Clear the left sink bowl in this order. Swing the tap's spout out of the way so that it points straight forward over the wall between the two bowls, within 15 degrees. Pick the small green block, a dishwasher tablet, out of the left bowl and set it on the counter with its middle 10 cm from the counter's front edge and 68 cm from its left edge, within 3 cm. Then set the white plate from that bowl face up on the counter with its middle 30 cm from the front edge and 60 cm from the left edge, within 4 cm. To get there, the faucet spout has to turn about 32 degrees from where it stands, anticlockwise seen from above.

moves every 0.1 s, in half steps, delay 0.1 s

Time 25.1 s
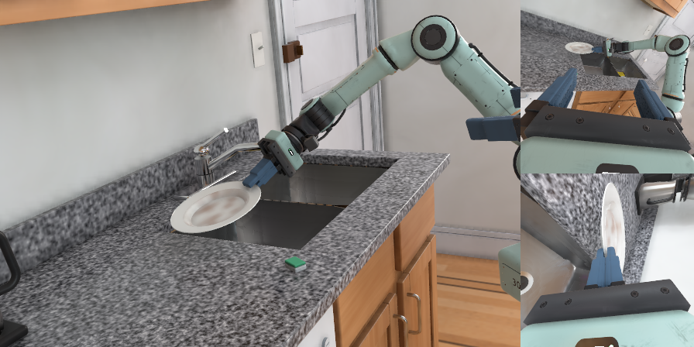C518 R480604549427549453459413473004e587538564 L574552448444516581578479558094e678527417

R442508383496526505500
R450508400498522504500
R458510413497518502500
R463522422496516505500e458512448
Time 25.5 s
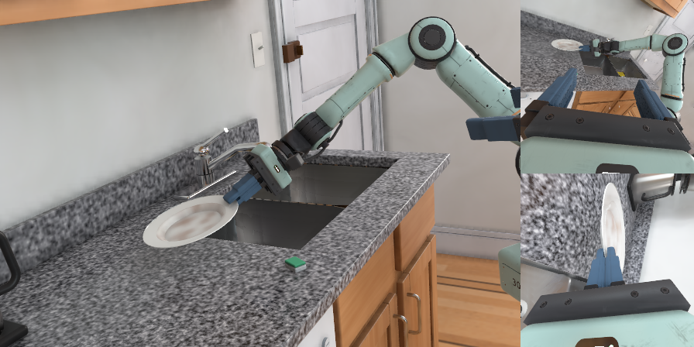C518 R471605533420547462458412479004e583539560 L574552448444516581578479558094e678527417

R464534428496514505500e452510426
R471550443498512508500e451514422
R480562466498508508500e454522441
R490564487498504508500e461526462
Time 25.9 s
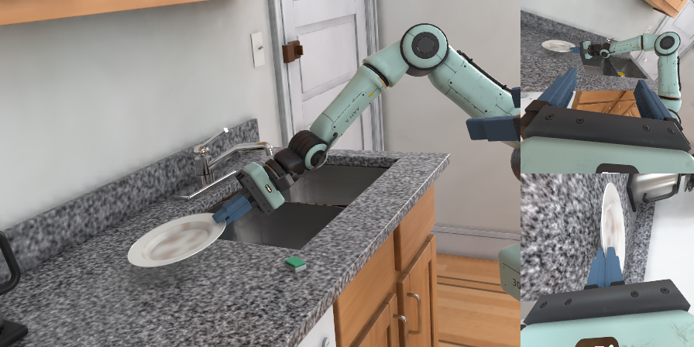C518 R466610521417546468457411485004e576541551 L574552448444516581578479558094e678527417

R497556499e470524481
R498540501499502505500e478520490
R500528500
R499518498
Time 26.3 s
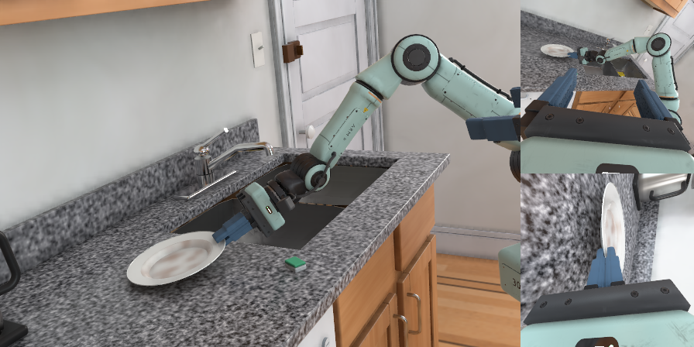C518 R464620519415543470459410486004e570545546 L574552448444516581578479558094e678527417

hold
hold
hold
R500504500
hold
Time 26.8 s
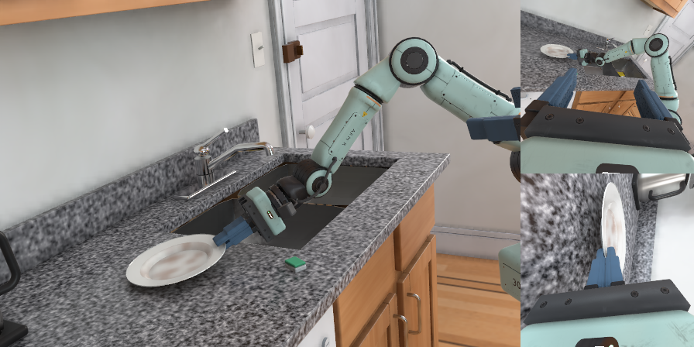C518 R464621519414541470461409487004e569546545 L574552448444516581578479558094e678527417

R500500500498500501500
hold
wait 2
R499498498502500499540
R500498500502500499540
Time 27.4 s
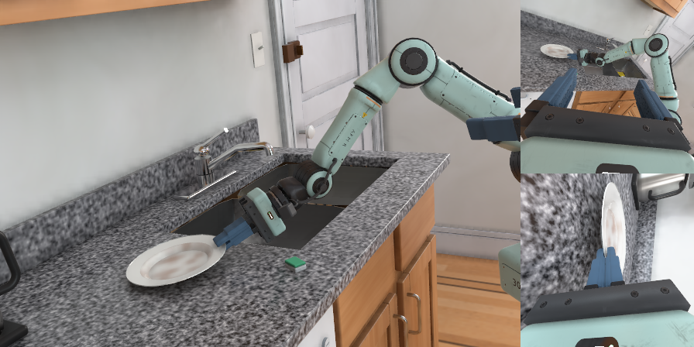C518 R464621519414540470462408488004e569546546 L574552448444516581578479558094e678527417

R500498500502500499540
R500500500500500500540
R500500500500500500540
R500500500500500500540
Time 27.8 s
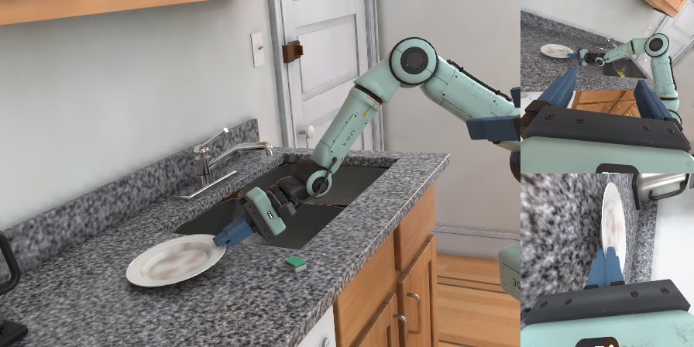C518 R464621519414541470461409487004e569546545 L574552448444516581578479558094e678527417

R500500500500500500524
hold
hold
hold
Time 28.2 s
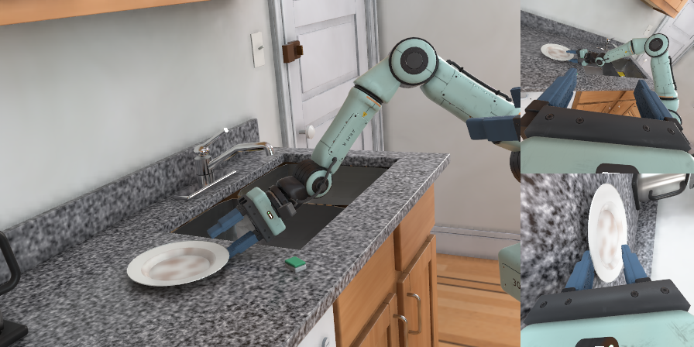C518 R464621519414541470462409487046e569546545 L574552448444516581578479558094e678527417

hold
R515502505501500497500
R532504511502500496500
R552502518
R564496522
R579476527501500497500
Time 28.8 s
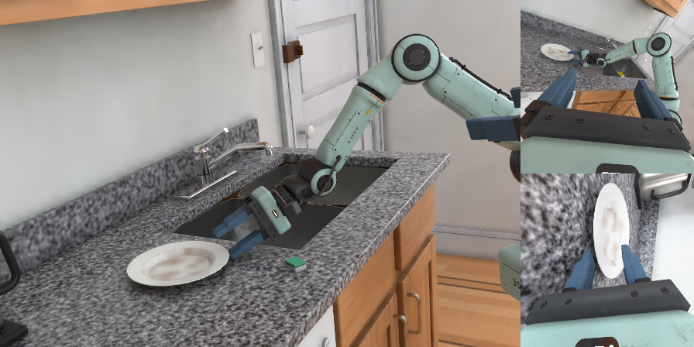C518 R468622520414542470460409486046e571544546 L574552448444516581578479558094e678527417

R589454533501500495500
R598432535
R599420534502500492500
R585428529
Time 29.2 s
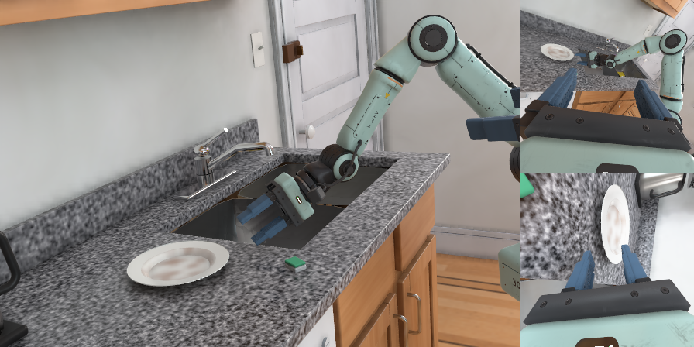C518 R481616525415544471459410485046e582535550 L574552448444516581578479558094e678527417

R563442521501498495500
R538466513
hold
R507494503
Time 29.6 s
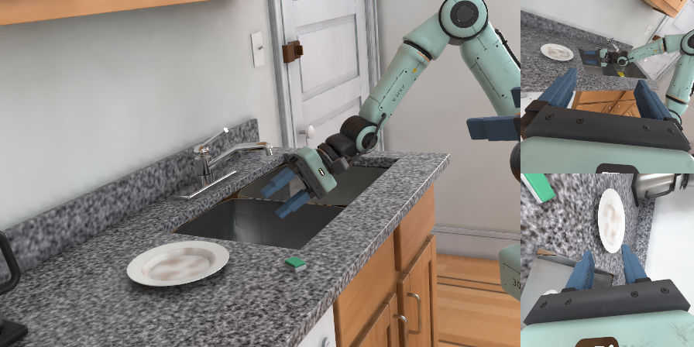C518 R493606529416546471456411485046e597528553 L574552448444516581578479558094e678527417

hold
hold
hold
hold
